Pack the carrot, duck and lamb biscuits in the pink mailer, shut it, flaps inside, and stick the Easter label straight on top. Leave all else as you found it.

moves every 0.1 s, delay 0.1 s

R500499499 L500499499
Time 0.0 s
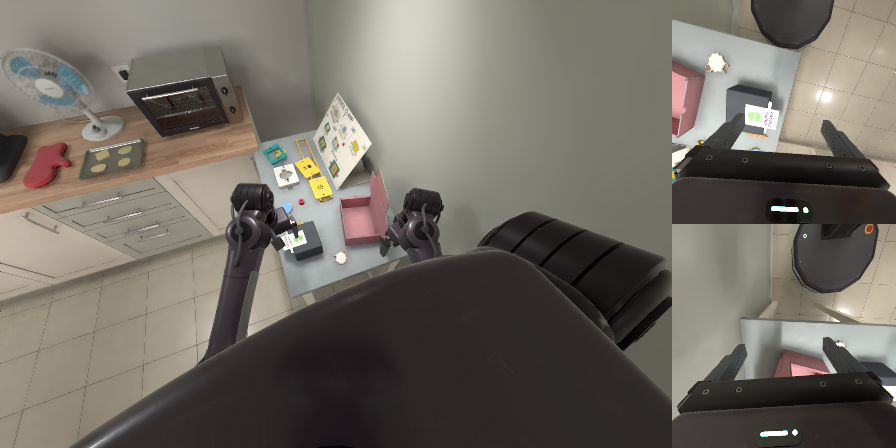C560 R547659322500600500412500453110e558618235 L455650319500600500412500453110e447620232

B500501498
B501504494
L499500498 B502508488
B503513482
R498499498 B505517476
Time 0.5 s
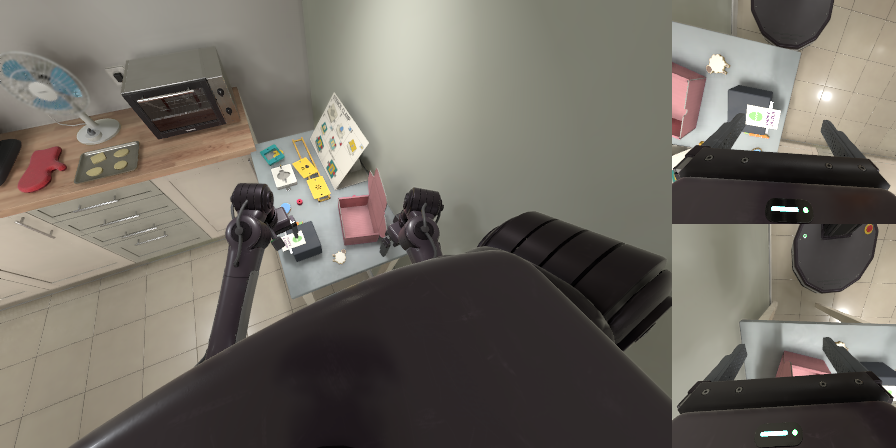C560 R547659322500600499412500453110e558618236 L454650319500600500412500453110e447620232

B506521470
B507525464
B508529458
B509532453
B510535448
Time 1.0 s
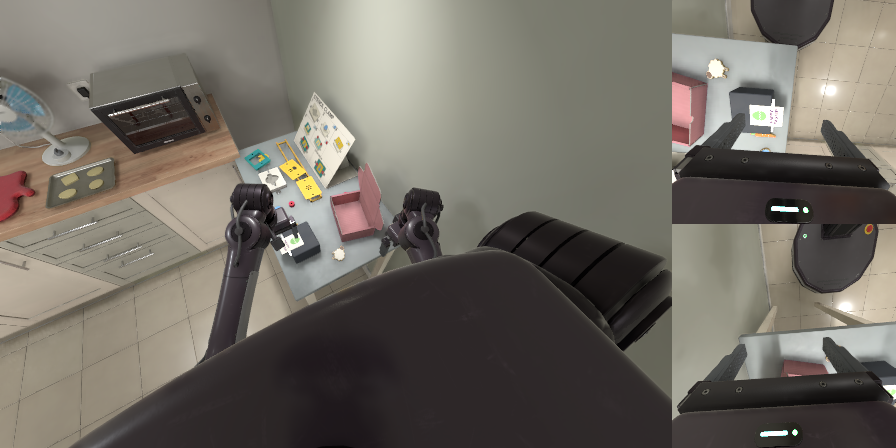C560 R547659322500600500412500453110e560618237 L454650319500600500412500453110e448620232

B512538444
B513541440
B513544435
B514547431
B516549428
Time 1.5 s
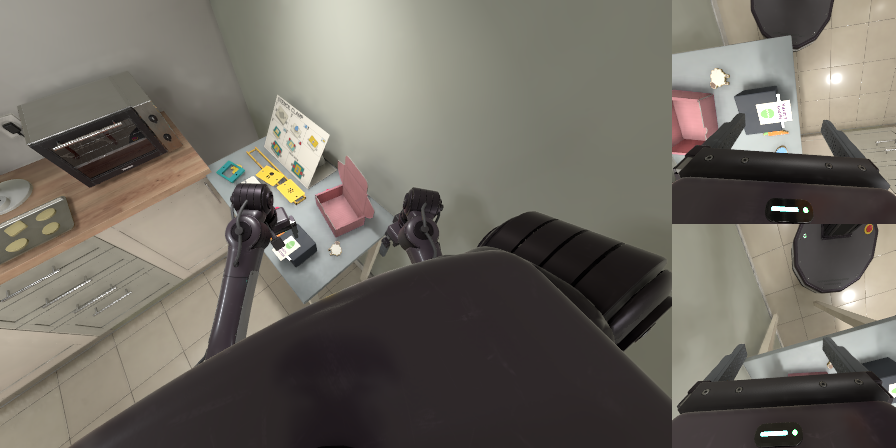C560 R547659322500600499412500453110e560618238 L454650319500600500412500453110e449620232

B517551425
B517552423
B517553421
B518555418
B518556417
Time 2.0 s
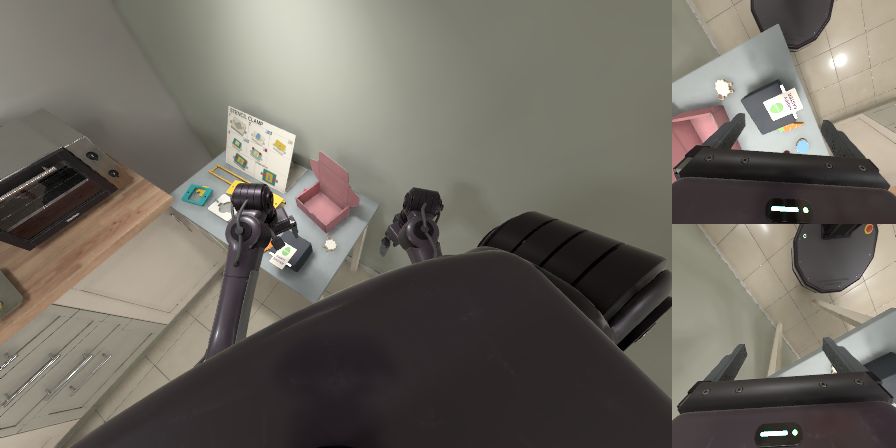C560 R547659323500600500412500453110e561618238 L455650320500600500412500453110e449620232

B518556416
B518557416
B519557416
B519556416
B518556417
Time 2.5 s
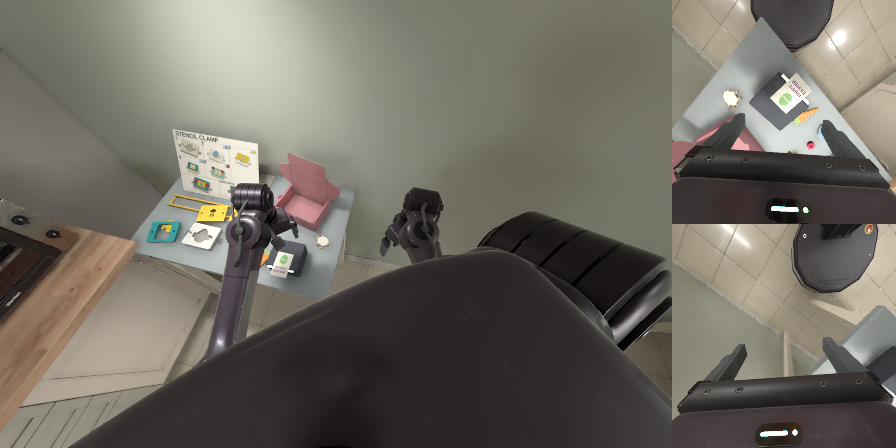C560 R547659323500600500412500453110e561618239 L455650320500600500412500453110e450620232

B518555418
B517554420
B517552422
B516551425
B516549428
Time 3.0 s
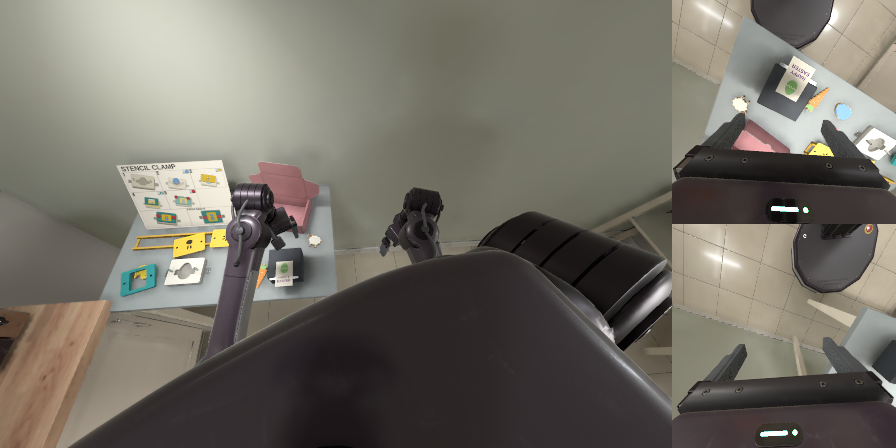C560 R547659323500600500412500453110e561618238 L455650320500600500412500453110e449620232

B514546432
B513544435
L501499499 B512541439
B512538443
B511535448
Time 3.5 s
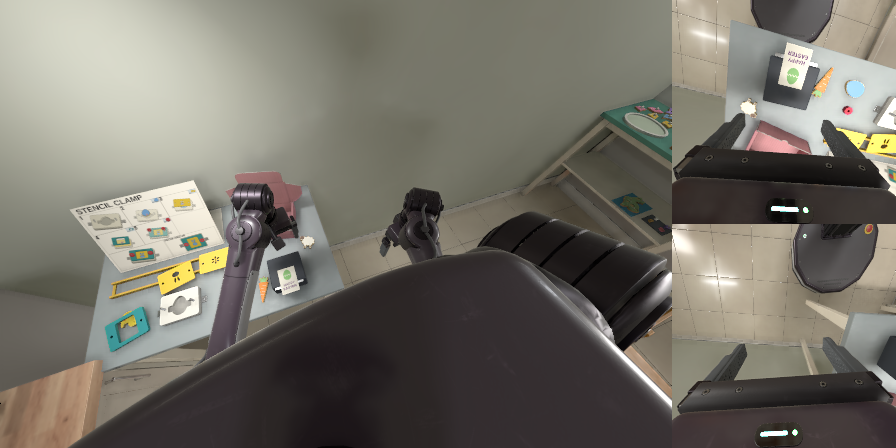C560 R547659323500600500412500453110e560618237 L455650320500600500412500453110e449620232

B509532453
B508529459
B507525464
B506521470
B504517475
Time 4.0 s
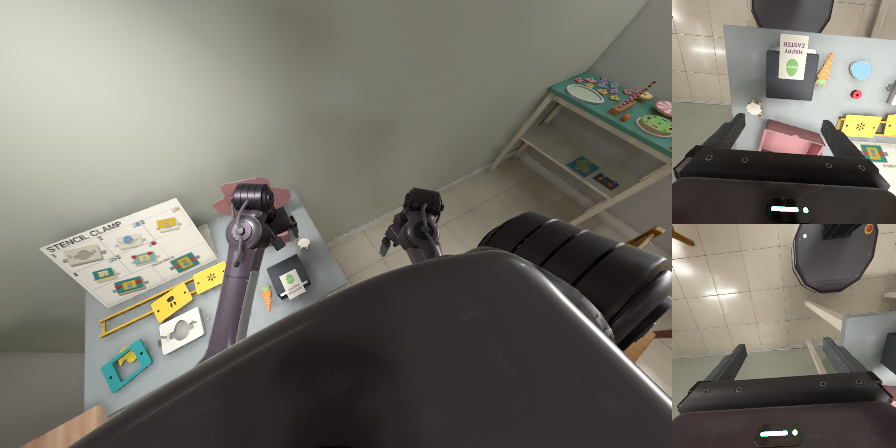C560 R547659322500600500412500453110e560618236 L455650319500600500412500453110e448620232

B503513481
B502509487
B501504494
hold
hold
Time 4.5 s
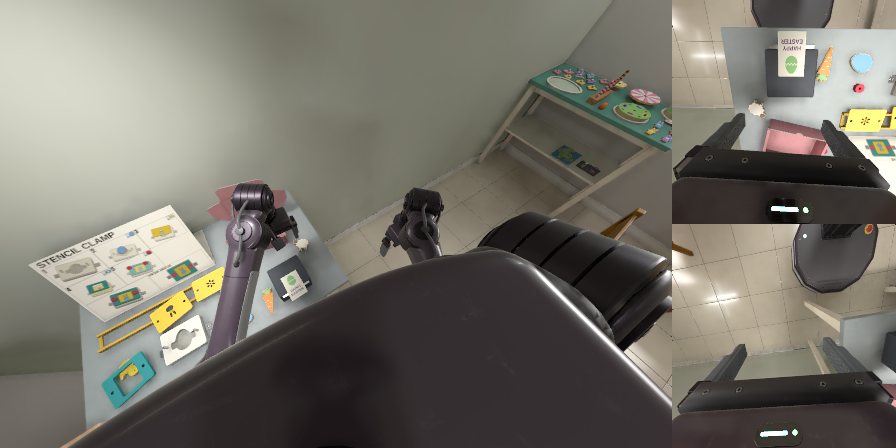C560 R547659322500600500412500453110e559618235 L455650319500600500412500453110e447620233

hold
R500504499e500506501 L500504499e500505501
R499512498e500514501 L499513498e500513501
R499520498e500520501 L499520498e500519500
R499524499e499521501 L499523499e500521500
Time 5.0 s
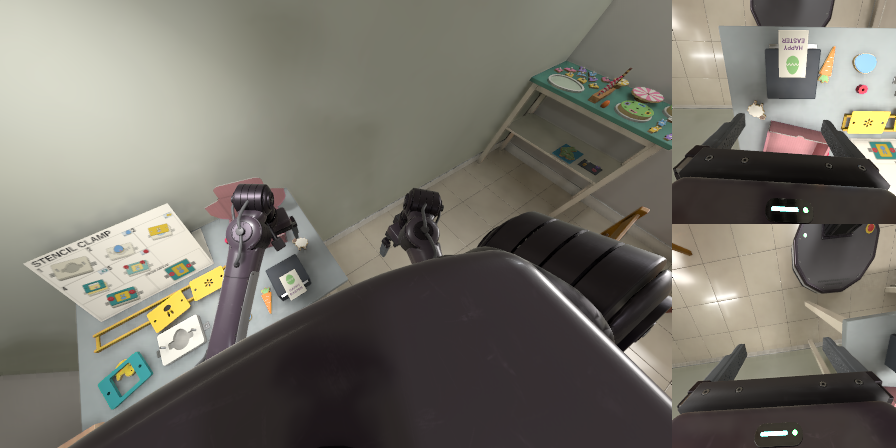C560 R547659322500600500412500453110e558616235 L455651319500600500412500453110e447619233

R500523499e499521501 L500524499e500521500
R500519499e500521501 L500520499e500520501
R500512499e503519502 L500512499e500518502
hold
hold
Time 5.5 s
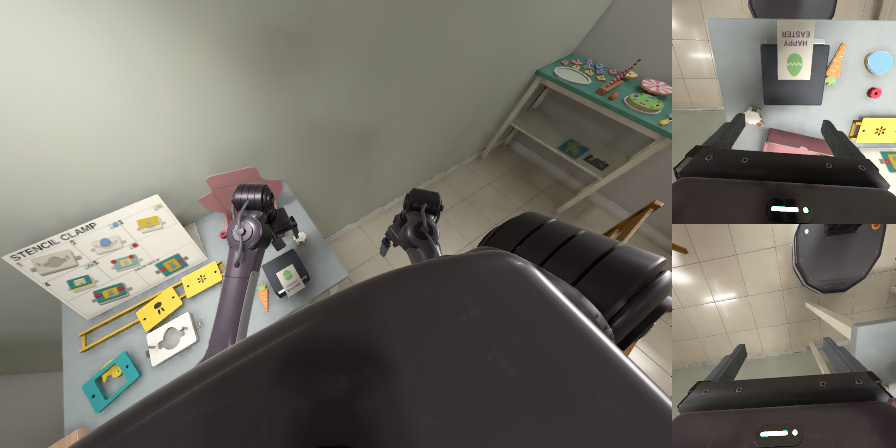C560 R547659322500600500412500453110e558617235 L455650319500600500412500453110e447619232

hold
L499500498
hold
R498500499500500500460 L499500498500500500460
R496500499501499500460 L496500496501500501460
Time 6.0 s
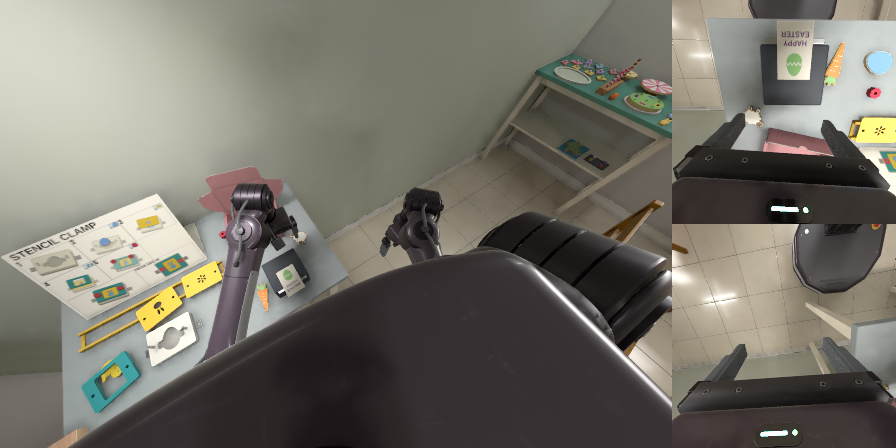C560 R547659322500600500412500453110e558618235 L455650319500600500412500453110e447620233

R491500501502498501460 L492501493504500502460
R482502504503496502500 L485502489507500503500
R473504507504494503465 L477502486511499505460
R466506510505493504500 L469502483516499508460
R461508512505493504500 L463502480519499510461
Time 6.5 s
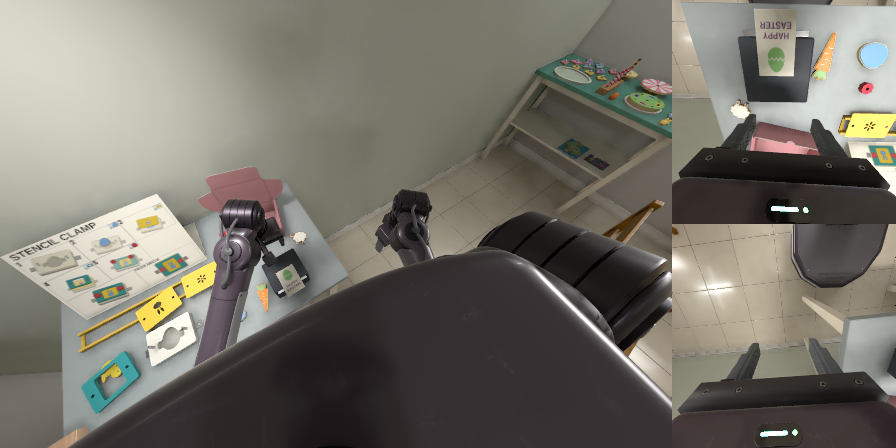C560 R538660325496600504416499446070e556618236 L447651315493599513412500452071e442622223

R459509512505493504500 L456502478520498509500
R458508512505494504500 L451500478519498508500
R458506511505495504500 L449499479517498508500
R458504510504496503500 L449499480514497506500
R458503509503497503500 L449500480511497504500
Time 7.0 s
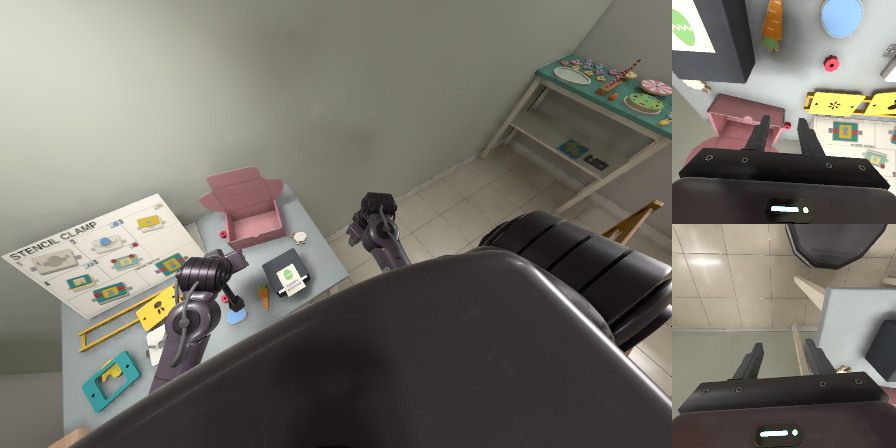C560 R515665333489599512422499437059e552621242 L422652304477586545414503450039e426619193

R459502508503498502500 L449501478509497503500e537497470
R459500506503500502500 L450503474507496502500e539498481
R458499504 L451505470504496501500
R458498504501502501500 L453507466502496500500
R458499504501503500500 L457508463500496499500
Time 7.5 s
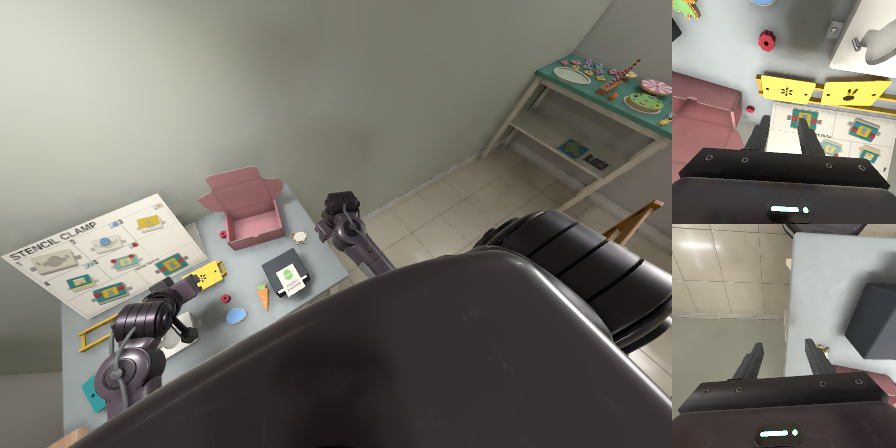C560 R491666336486598516423499436059e550623254 L394653290471579554417508445039e445617179

R458500504500504500500 L461510459498496498500
R461502504500504500500 L463510456497496497500
R465505504500504500500 L466511454496495497500e491500500
R473508504500503500500 L469512453495495496500
R483508503500502500500 L470512452493496496500
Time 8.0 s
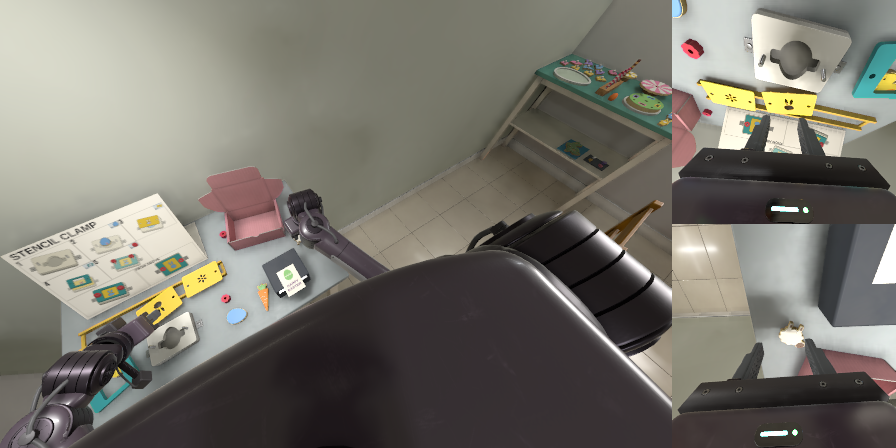C560 R471668339488598517418501442059e543623269 L374659267471583548422509438039e450618180

R492506501 L471511452492496496500
R498503501500501501500 L472510451492495496500
L473510451491495495500
L474510452491496495500
L476510457492496496500
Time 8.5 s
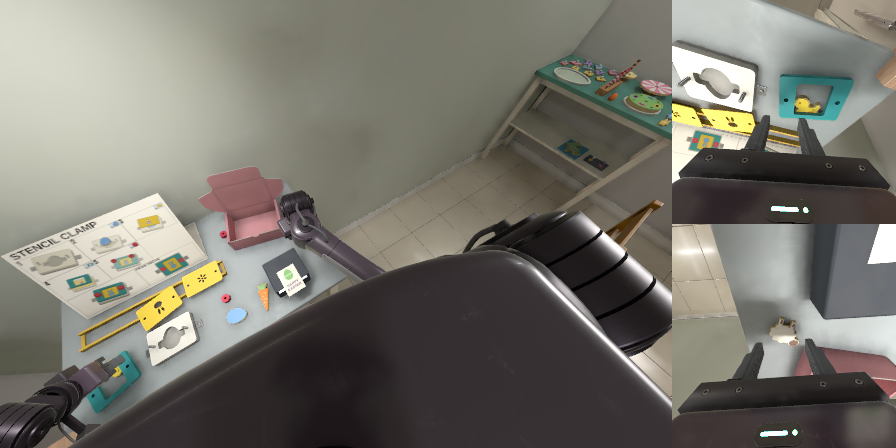C560 R467670340488598517417500444059e539623271 L357666240475591533428506431039e438616177

L481508464493496497500e476486484
L487505473494497498500e480486484
L493503483496499499500
L497501492
L499499497
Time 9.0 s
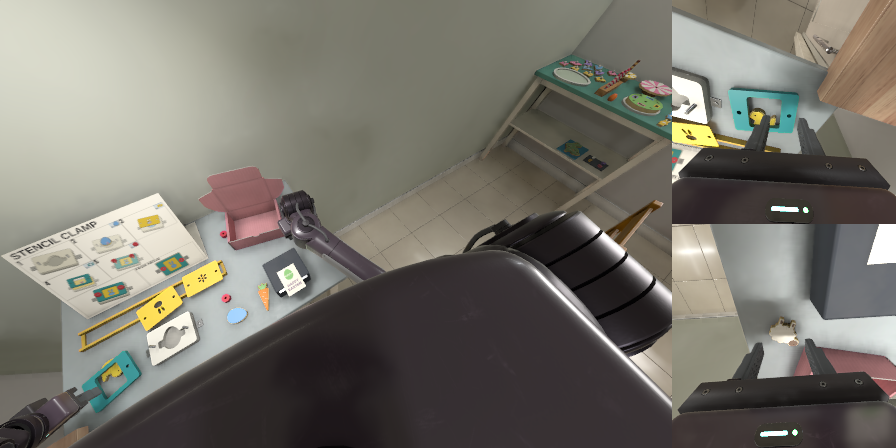C560 R467670340488598517417500444059e539623271 L349670225479595523432502427039e428611171

hold
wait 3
R502499499 L502499500
L502498500
hold
hold
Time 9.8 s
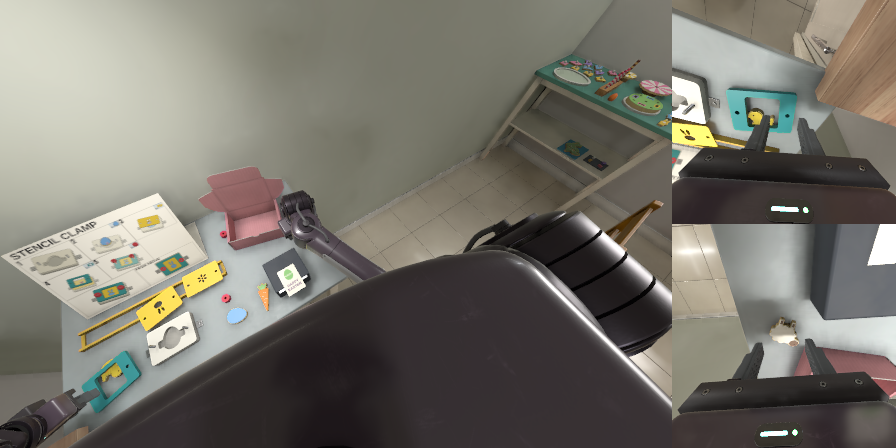C560 R467670340488598517417500444059e539623271 L349670225478595523432502427039e428610171

hold
R501504500 L500504499
R501510501500500500497 L498509499501500499497
R500516502 L497514501
R499519503 L495517502501500500500
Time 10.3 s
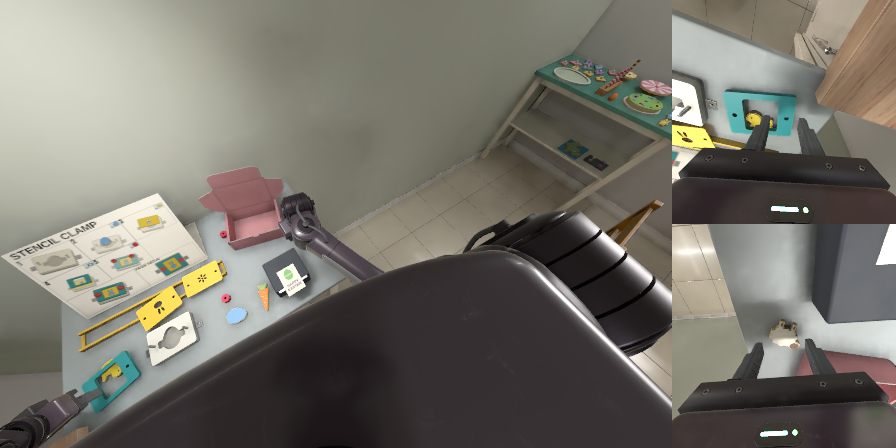C560 R467673340488598517417500444059e538623270 L348672225479595523432503427039e428610171

R499518502 L496516502501500500500
R500514502500500500500 L498512502501500500497
R501508501500500500497 L500506502
R501503501 L501502501500500500497
R501501500500500500497
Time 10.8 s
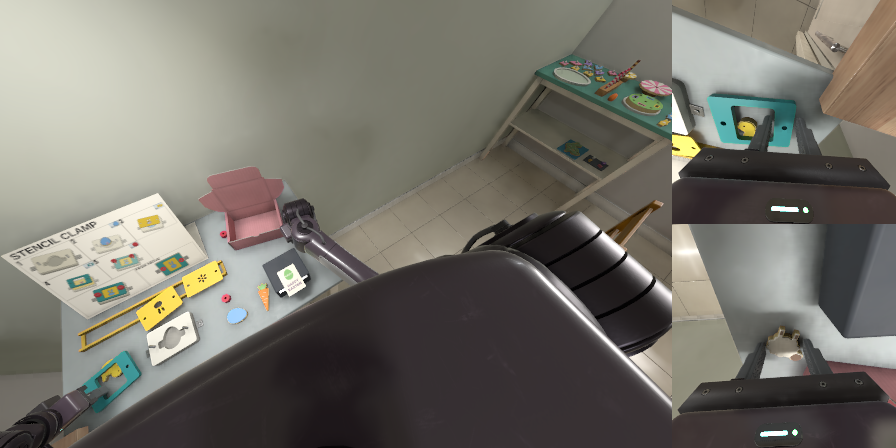C560 R467681341489598517417500444053e535623268 L346679226480595525432504427030e427611173

L501499499500500500497
R501499500500500500497
L501499500500500501497
R501499500500500501497
L502499500500500500500
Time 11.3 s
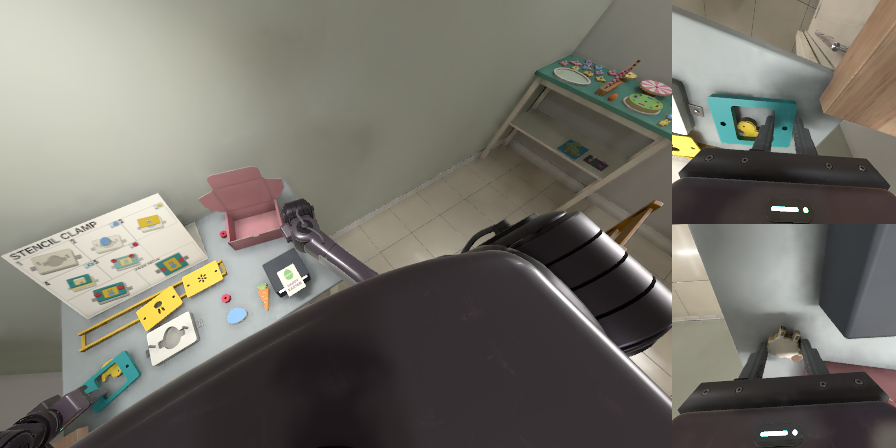C560 R466681342489598517417500444048e535623269 L346680226479595525432504427027e427611173

L501499499
hold
hold
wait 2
Re506500505
Re511501507
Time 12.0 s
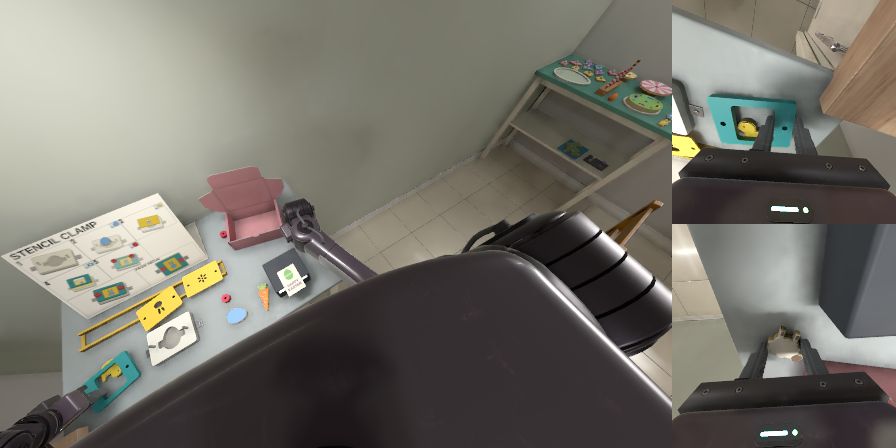C560 R466681342488598517417500444047e534623268 L346680226480595525432504427027e427611173

Re511501508 L502499500
hold
Re507499508
Re509499510
Re507499510
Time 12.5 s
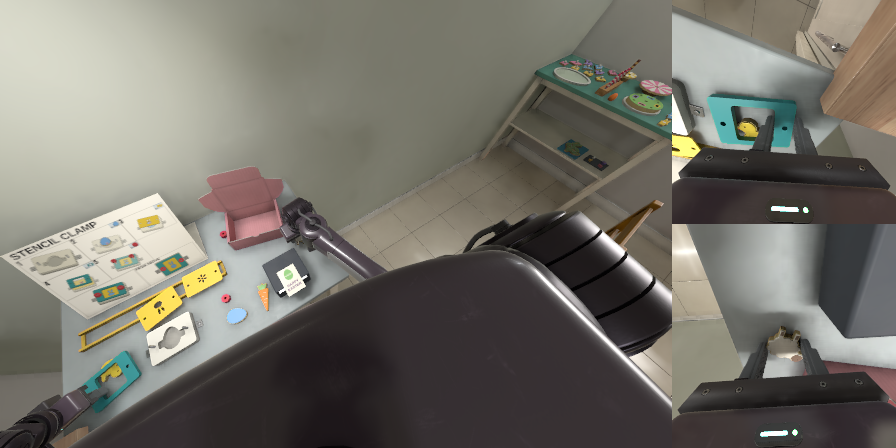C560 R466681342488598517417500444047e540623272 L346680226480595525432504427027e427611173

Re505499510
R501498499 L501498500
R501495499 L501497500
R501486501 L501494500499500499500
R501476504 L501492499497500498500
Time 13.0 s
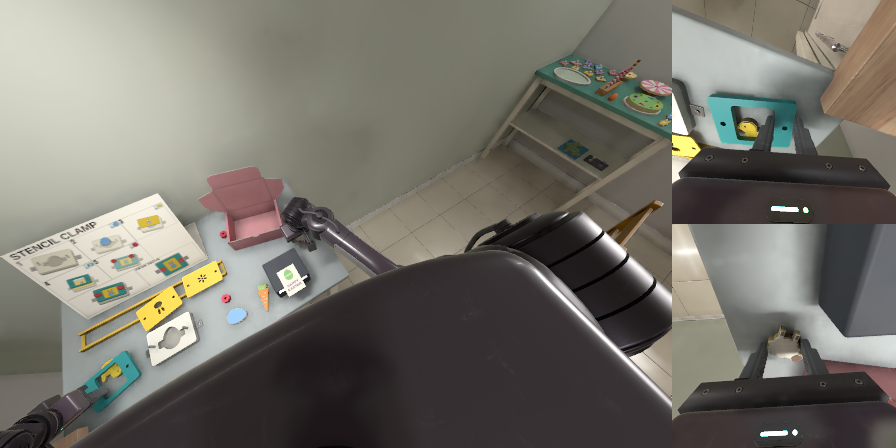C560 R466680341489598517417500444047e543623275 L346679226480595524432504427027e427611173

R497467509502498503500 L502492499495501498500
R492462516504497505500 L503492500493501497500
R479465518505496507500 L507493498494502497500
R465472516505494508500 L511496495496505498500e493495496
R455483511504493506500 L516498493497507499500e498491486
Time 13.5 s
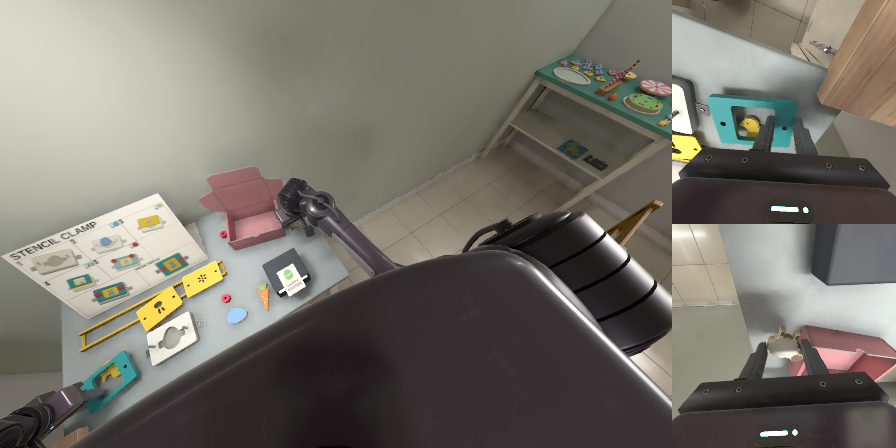C560 R461663348481596521420497440048e538622276 L347676226484598516430501428027e421610174

R451492505502492502500 L518498492499508499500e501488480
R454498501500492498500 L519499492500508500500e503486479
R461501499498493495500 L518501492500508500500e503485480
R469503499497494494500 L513502494500506500500e500488485
R476503499497495494500 L508504497501503500500e498492491
